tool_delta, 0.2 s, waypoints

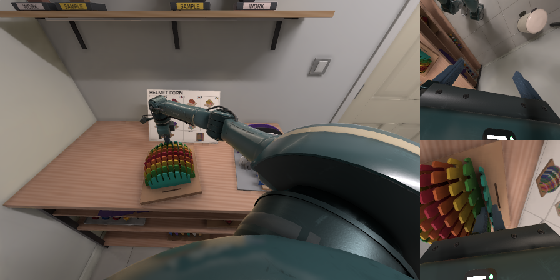R -208 480 541, 0 100 0, -21 0 98, 13. L -404 127 -147, -1 100 0, -71 0 -71, 110. Base. Head -45 41. Camera 585, 0 65 76, 100 0 0

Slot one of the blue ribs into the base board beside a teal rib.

R500501488 L500500500
